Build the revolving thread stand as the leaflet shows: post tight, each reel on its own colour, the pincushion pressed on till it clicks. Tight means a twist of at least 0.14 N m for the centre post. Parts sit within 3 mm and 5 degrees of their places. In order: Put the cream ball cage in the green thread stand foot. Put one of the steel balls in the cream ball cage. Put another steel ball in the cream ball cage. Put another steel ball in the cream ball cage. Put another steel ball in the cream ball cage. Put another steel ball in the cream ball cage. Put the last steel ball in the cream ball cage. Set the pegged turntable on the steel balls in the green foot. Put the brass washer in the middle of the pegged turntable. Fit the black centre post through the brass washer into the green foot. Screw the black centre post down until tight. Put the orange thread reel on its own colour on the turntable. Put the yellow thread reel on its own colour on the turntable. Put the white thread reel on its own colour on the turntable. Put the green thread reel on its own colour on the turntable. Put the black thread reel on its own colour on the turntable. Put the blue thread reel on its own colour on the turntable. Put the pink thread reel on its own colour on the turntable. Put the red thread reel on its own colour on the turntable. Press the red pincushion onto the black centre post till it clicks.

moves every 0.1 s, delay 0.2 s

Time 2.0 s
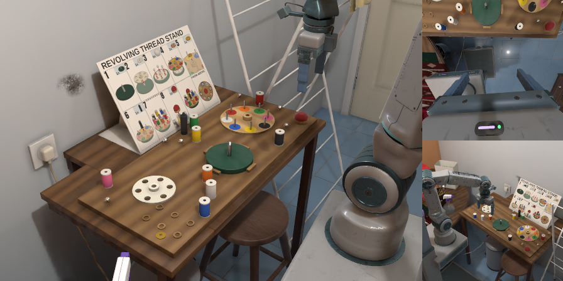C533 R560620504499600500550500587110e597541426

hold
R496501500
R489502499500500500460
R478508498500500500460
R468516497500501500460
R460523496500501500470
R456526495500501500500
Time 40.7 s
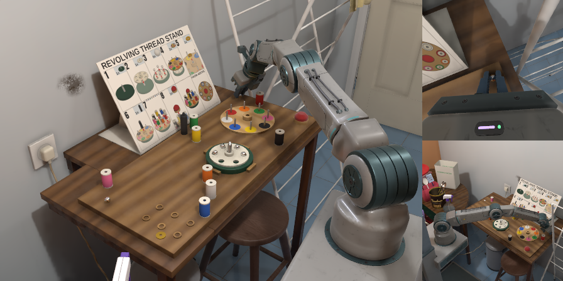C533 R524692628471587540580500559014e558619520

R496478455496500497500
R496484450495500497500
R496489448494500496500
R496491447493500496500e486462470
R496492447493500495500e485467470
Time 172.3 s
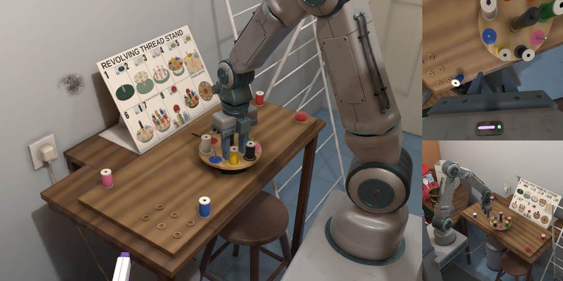C533 R513670495500600500581500559042e549547447

R473512460
R476514465
R483514474
R491512485
R496508493
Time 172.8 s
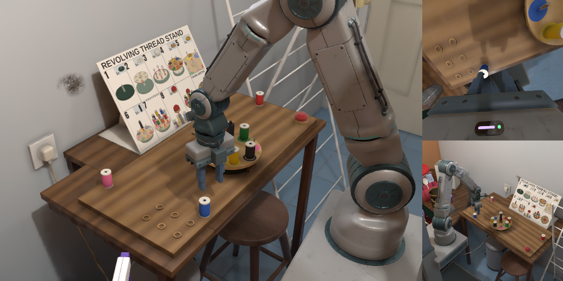C533 R498677472500600500581500559042e542549439

R498504498
hold
hold
hold
hold
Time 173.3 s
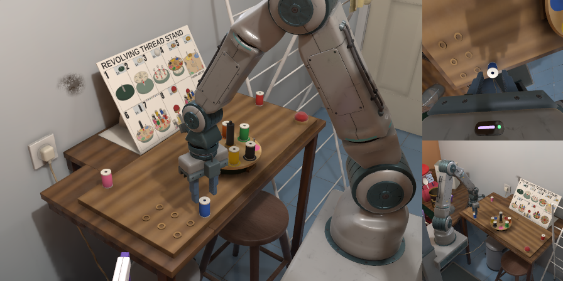C533 R496681468500600500581500559042e538551438

R501506500
R501513499
R500517499
R500517500
R500513501
R501509500
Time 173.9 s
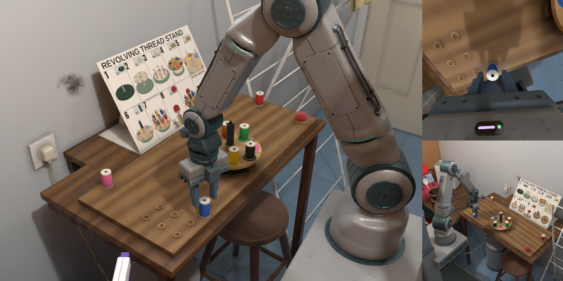C533 R496685468500600500581500559042e535553439

R500504499
hold
R500500500
R500500500500500500460
R500500500500500500460
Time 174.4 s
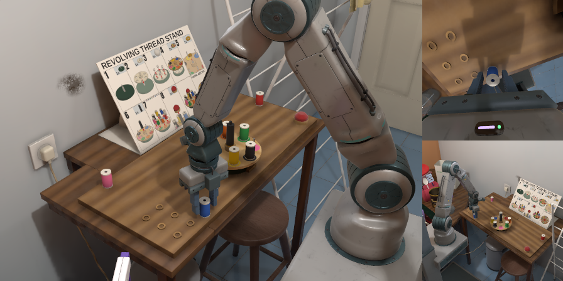C533 R496689468500600500581500559042e532555441

R500500500500500500460
hold
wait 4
R501492503
R501484506
R503477516
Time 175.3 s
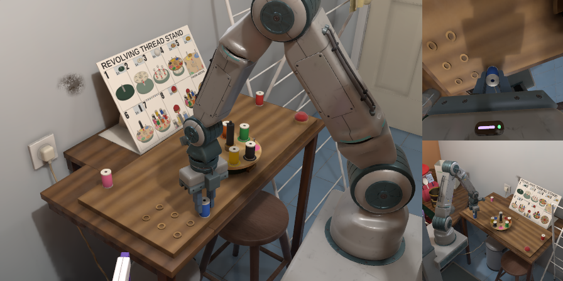C533 R496689468500600500581500559025e532555441

R504474526
R505474536
R507478541
R507482544
R507484546
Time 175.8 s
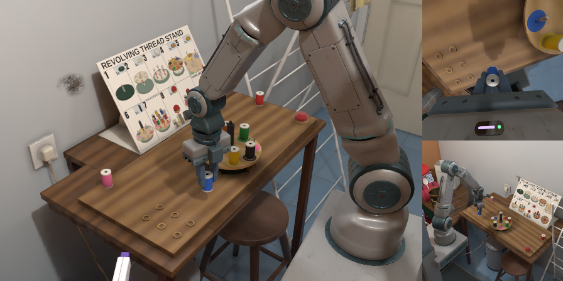C533 R498676481500600500581500559025e540551442

R507486546
R507489545
R507493540
R505497533
R503502521
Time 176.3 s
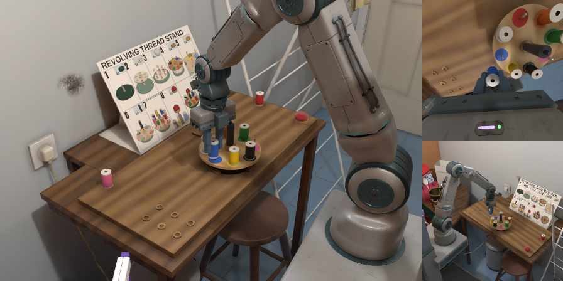C533 R501669505500600500581500559025e541552452

R502506511
R501505504500501500500
hold
R500500500
hold
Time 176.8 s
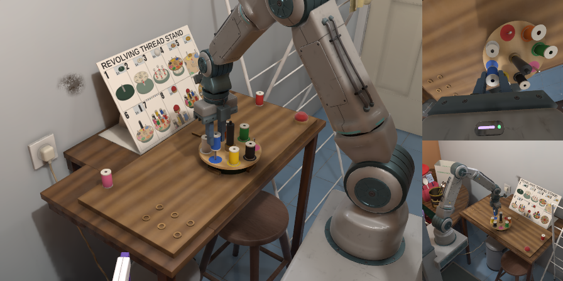C533 R503670514500600500581500558025e540555457

hold
R500501500
R500503499
R499505499
R499505499
R500505500
R501505500
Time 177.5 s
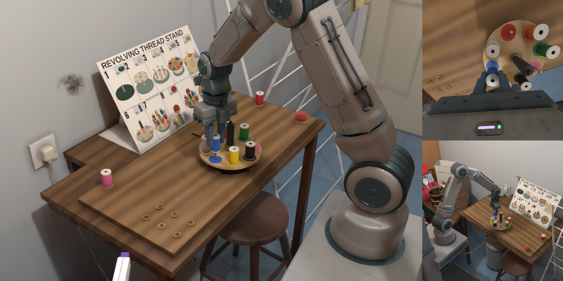C533 R502672513500600500581500558025e539555458

R500505500
R500505500
R500504500
R500504500
R500505500
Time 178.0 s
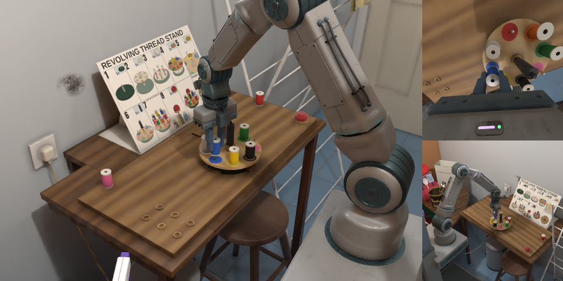C533 R503674513500600500581500558025e538556459

R500505500
R500505500
R500505500
R500505500
R500505500
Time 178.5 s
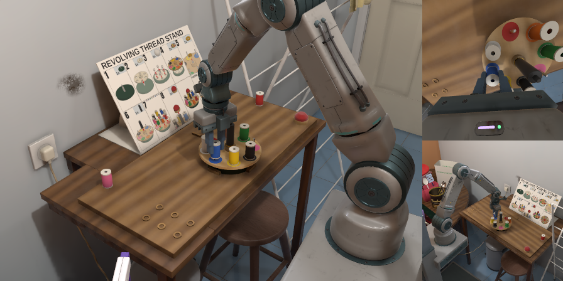C533 R503677513500600500581500558025e537557460

R500504500
R500503500
R500502500
hold
hold
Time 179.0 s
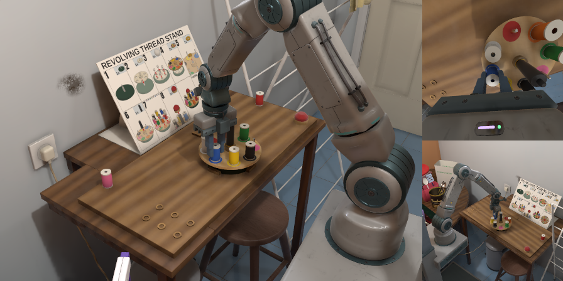C533 R503679513500600500581500558025e535558461

R500500500500500500511
hold
hold
hold
R500499500
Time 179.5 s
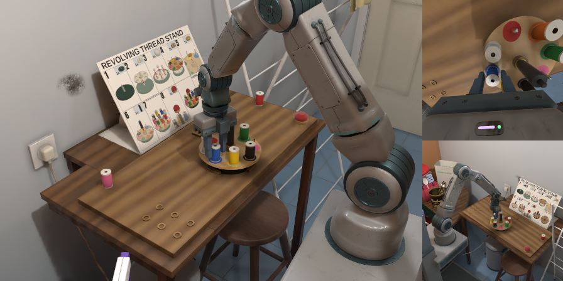C533 R503680513500600500581500558036e535558461

R500491500e501497494
R499483500
R495475498
R489472498500500500506
R476479495
R464489492
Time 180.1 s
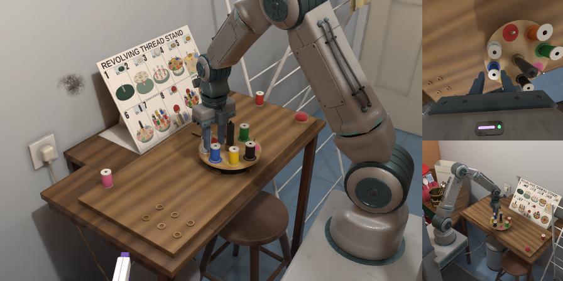C533 R501671513500600500581500558037e537556458

R456499490
R452505490501499500500
R451508489
R451509489
R451508489
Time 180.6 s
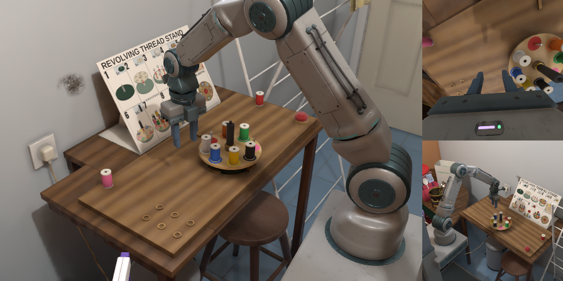C533 R480668508500600500581500559042e530559454

R451508490
R451509489
R452509489
R452509490
R453509490500499501500
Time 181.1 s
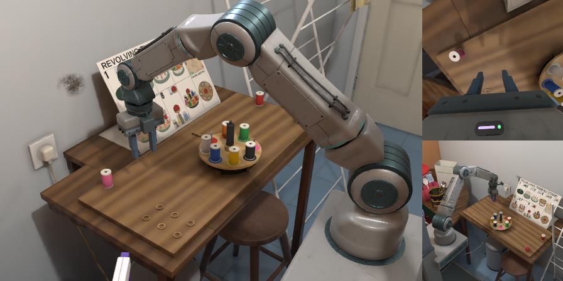C533 R453673501500600500581500559042e515572453

R459511491
R467511492
R479511495
R489510498
R496506500
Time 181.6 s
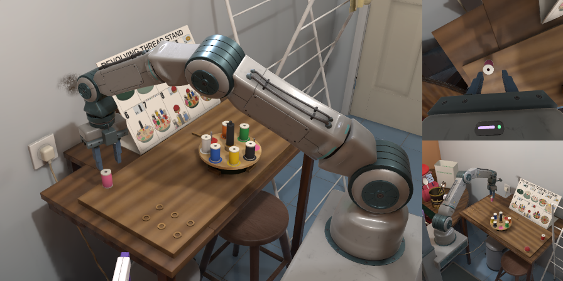C533 R431678496500600500580500560042e503589454

hold
hold
hold
hold
R501506500
R502512499
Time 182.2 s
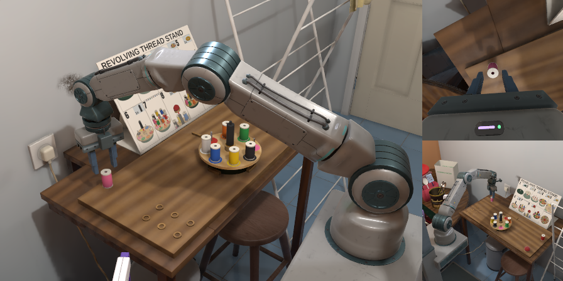C533 R429680496500600500580500560042e501592454

R501516499
R500516499
R500514500
R501509501
R501504500
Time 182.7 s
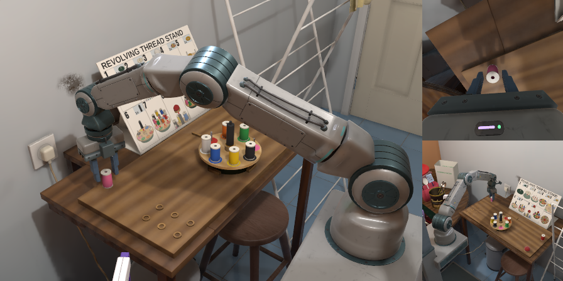C533 R430687496500600500580500560042e500595455

hold
hold
R500500500500500500460
R500500500500500500460
R500500500500500500460
R500500500500500500490
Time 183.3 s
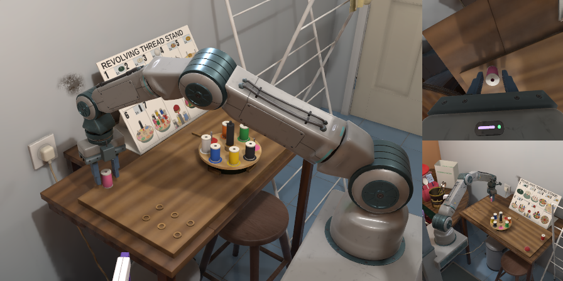C533 R430689496500600500580500560042e500596455

R500500500500500500490
R500500500500500500490
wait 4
R502491501
R505480502
R515470505
R526466508
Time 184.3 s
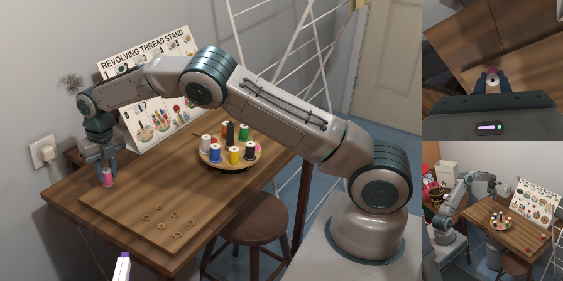C533 R430687496500600500580500560026e500595455

R536467511e522464495
R543472513e524465496
R546478514e526467499
R549481515e528469502
R549483515500501499500
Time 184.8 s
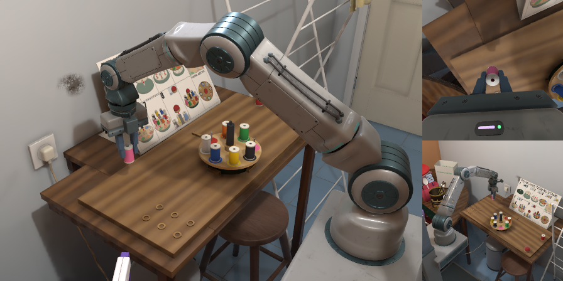C533 R448671502499600500580501560026e510577453

R549484515
R549485515
R550485516
R550485515
R549486515
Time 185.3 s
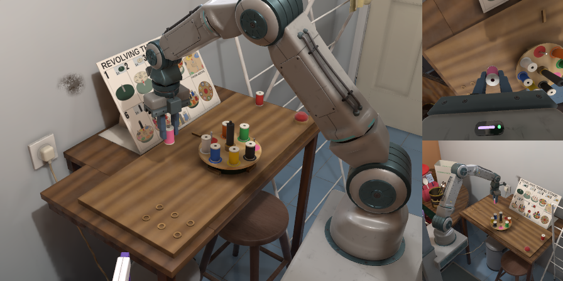C533 R474662510499600501581500559026e526562454

R549486515
R549485515
R549486515
R549488515
R550494516499501499500
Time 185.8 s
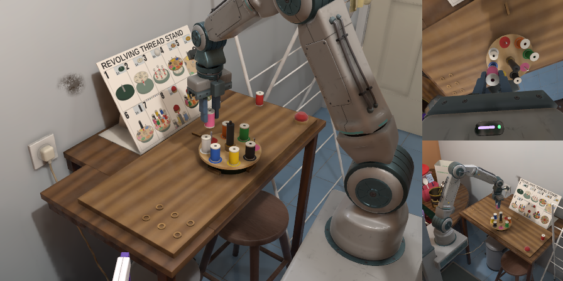C533 R501654519499600501581500559026e542552455

R549501515
R542514513
R533525510
R520533507
R510535503
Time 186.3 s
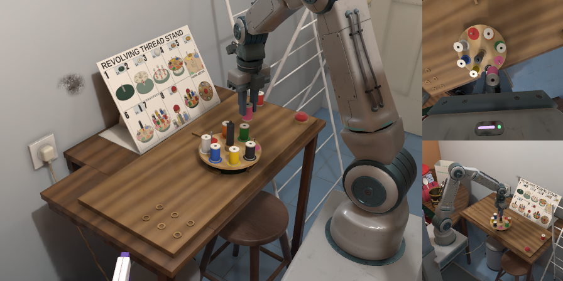C533 R526656527500600500581500558026e552549457

R504528501
R501518500
R499508500
hold
hold
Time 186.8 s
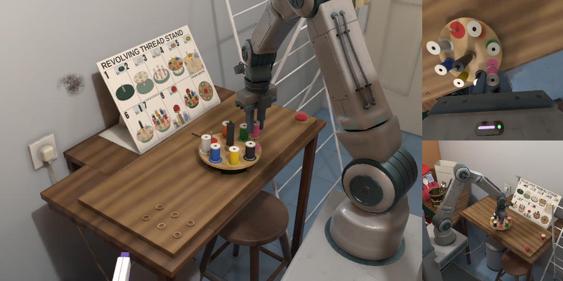C533 R531670529500600500581500558026e549553465

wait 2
R501501500
R501503501
R500505502
R500505501
R500505500
R500505500
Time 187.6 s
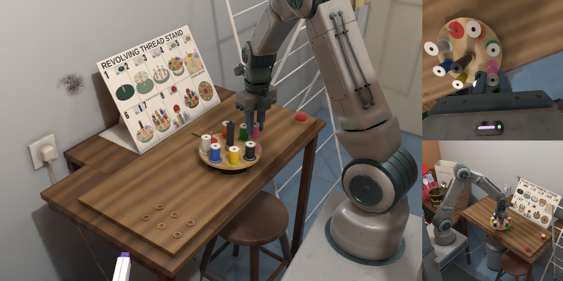C533 R531671529500600500581500558026e548554466

R500505500
R500505500
R500505500
R500505500
R500505500
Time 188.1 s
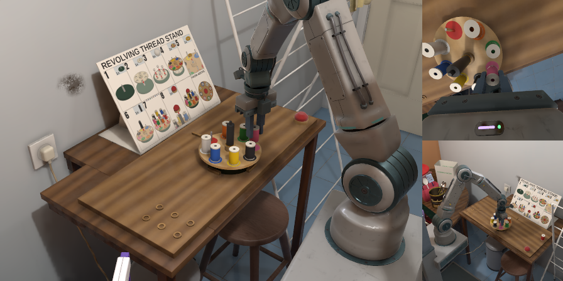C533 R531674529500600500581500558026e547555467

R500505499
R500504499
R500504500
R500505500
R500505500
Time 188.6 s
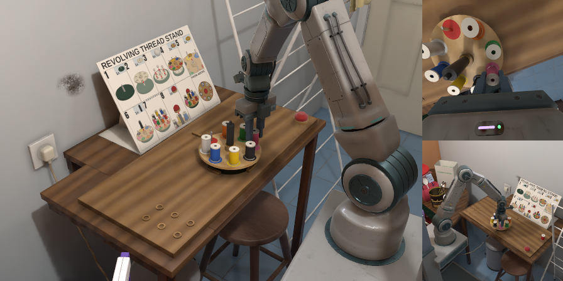C533 R531677529500600500581500558026e546556469

R500504500
R500503500
R500503500
hold
hold
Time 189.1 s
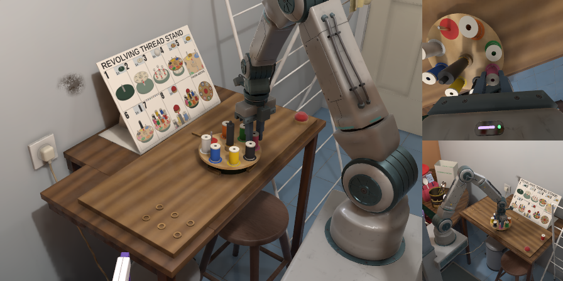C533 R530679529500600500581500558026e545557470

hold
R500500500500500500511
hold
hold
hold
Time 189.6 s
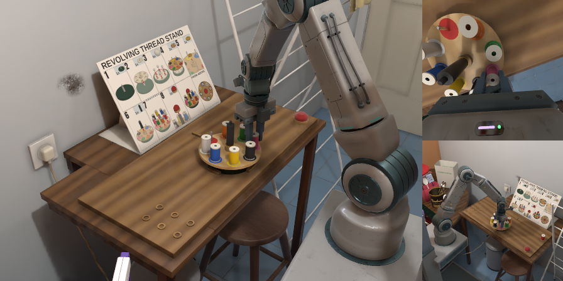C533 R530679529500600500581500558031e545557470

R500498500
R500489500
R500480502
R502473508e506492490
R503472517501500501505e506495495
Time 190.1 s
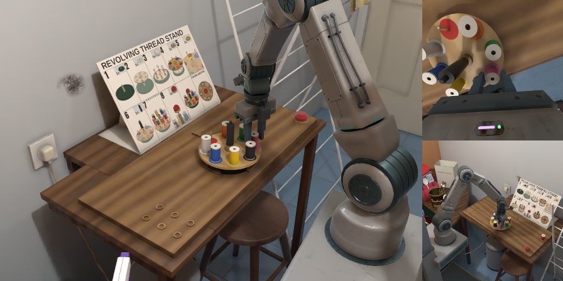C533 R530678529500600500581500558037e546556469

R504480532502499502500e503502508
R506492545502499502500
R507502553502500502500
R507507554503500502500
R508508554504499502500
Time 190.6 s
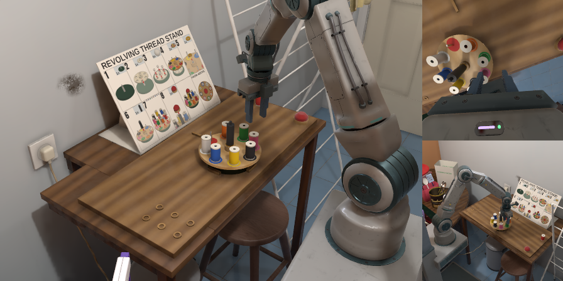C533 R532666542498600503581500559042e548556471

R508508555504499502500
R508508555504499503500
R508508555504499503500
R507508555504500503500
R507509555504500503500
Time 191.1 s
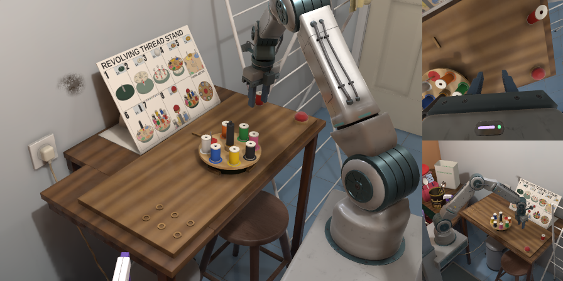C533 R536670569495600507580500560042e549570491

R508509555504499502500
R507509554503499502500
R506510548503500502500
R505512539
R503512525502500501500
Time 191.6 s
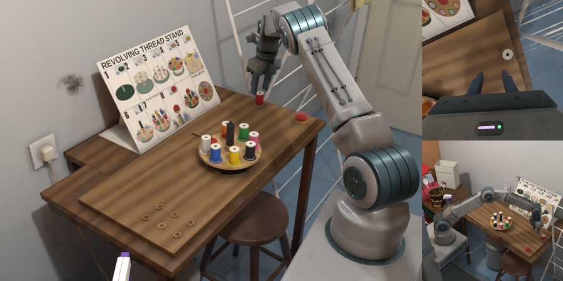C533 R540674599490599513579500561042e554592510

R501511513
R501506505
hold
hold
hold
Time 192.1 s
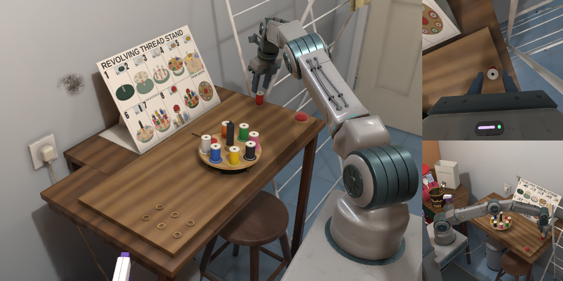C533 R542680614488598515579500561042e559610519

hold
R500505500
R500512499
R500516499
R500516499
R500513500
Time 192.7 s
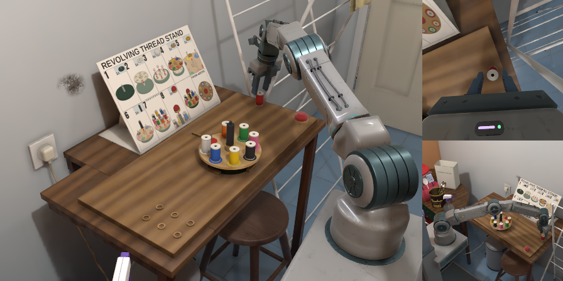C533 R542683614488598516579500561042e559610519

R500509500
R500504500
hold
hold
R500500500500500500460
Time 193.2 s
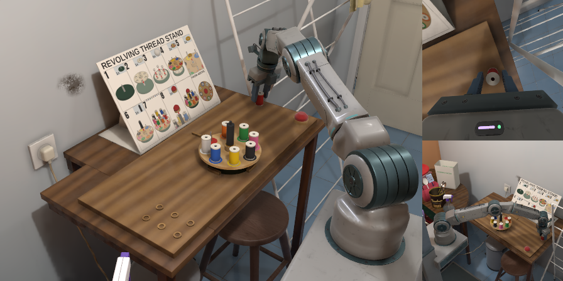C533 R542689614488598516579500561042e559613519

R500500500500500500460
R500500500500500500463
hold
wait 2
R497495493
R492489485
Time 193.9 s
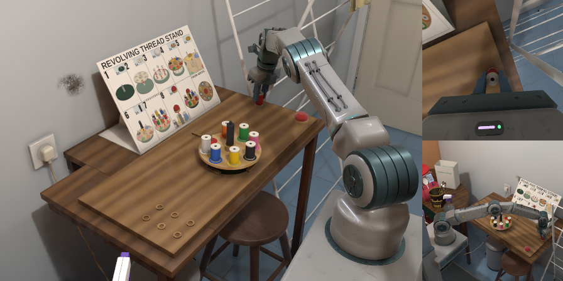C533 R542689614488598516579500561025e559613519

R485483475
R480481466e479454474
R477481459e478453469
R476481457500501500500e481456468
R476482457e484461467
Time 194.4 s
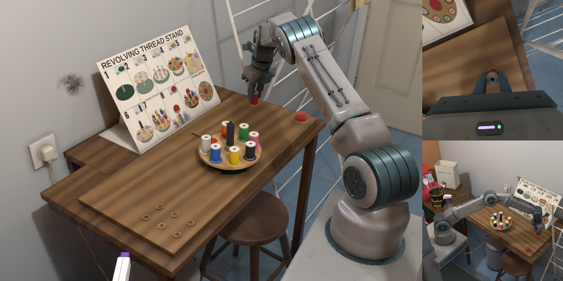C533 R535682601488598516579500561025e553597512

R476483456
R475483456
R475483457499501500500
R475483457
R475483457
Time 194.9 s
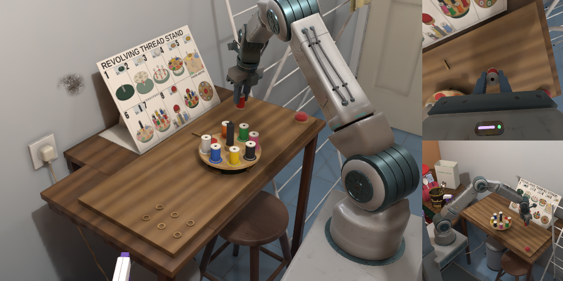C533 R521672577488598517580500560025e544575493

R475484456500501500500
R475486456
R475490456
R475495458
R479505464
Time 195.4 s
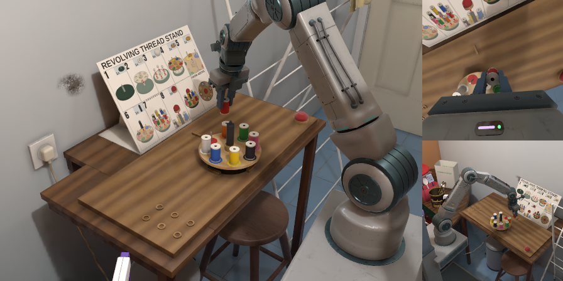C533 R508664553488598517581500559025e541562474

R485513473
R492516485
R496514494
R499508499
hold
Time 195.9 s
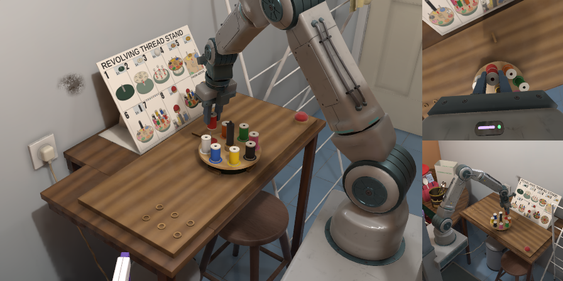C533 R500669538488598516581500559025e538559465

hold
hold
hold
R500501500
R499503499
R498504499
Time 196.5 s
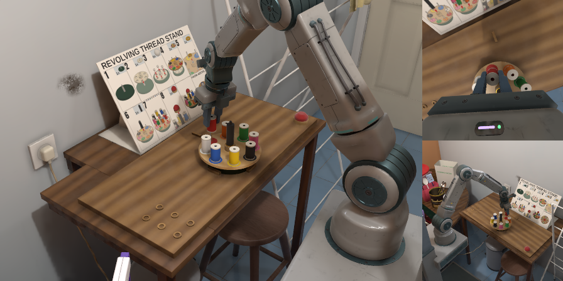C533 R500670538488598516581500559025e537559466

R499505499
R500505500
R500505500
R500505500
R500505500
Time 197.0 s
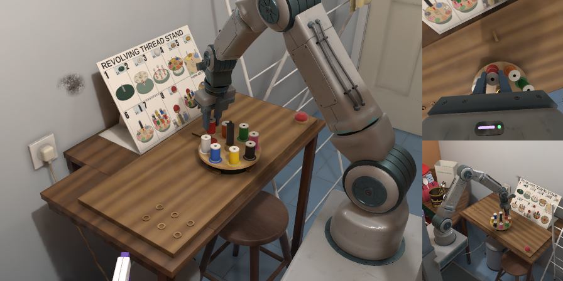C533 R499672538488598516581500559025e536560466

R500505500
R500505500
R500505500
R500504500
R500504500
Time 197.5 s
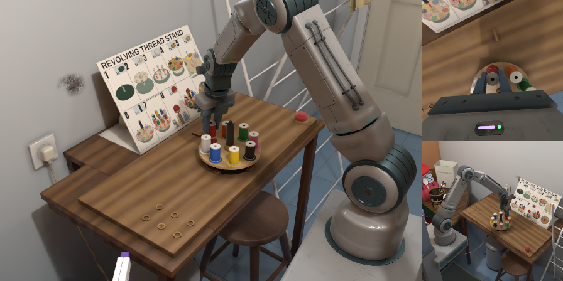C533 R499675538488598516581500559025e536561468

R500505500
R500505500
R500505500
R500504500
R500504500
